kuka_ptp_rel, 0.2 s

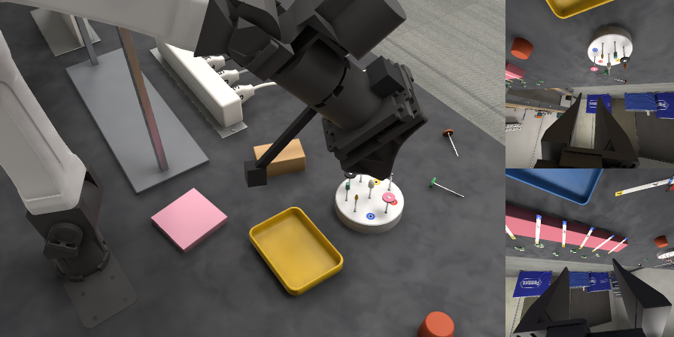R joints -20 -20 122 50 63 -45, 327 -342 132, 54 29 -79, -52 85 -4, 75. L joints 31 -6 118 24 93 -3, 389 114 124, 61 -31 -72, 52 85 7, 28. Camera 72 -157 552, 34 60 -73, 83 -56 -8

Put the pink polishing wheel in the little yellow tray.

L: PTP_REL {A1 0.24, A2 0.60, A3 1.02, A4 -1.37, A5 0.00, A6 0.00}
